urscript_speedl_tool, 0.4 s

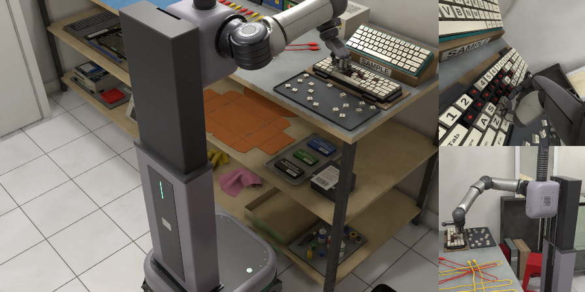R 375 940 1572, 0 100 -1, 60 0 -80, 1, tips 14 28 90, 16 46 91, 5 37 62, -8 34 55. Base. Camera 976, -3 62 78, 100 4 0

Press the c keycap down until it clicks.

speedl(in_tool([0.000, 0.001, 0.005, 0.00, 0.00, 0.00]), a=5)
rq_move(255)
set_thumb([0.000, 0.008, 0.000])
set_index([0.000, 0.003, 0.002])
set_middle([0.000, 0.000, 0.000])
set_ring([0.000, 0.000, 0.003])
set_base([0.000, 0.000, 0.000])
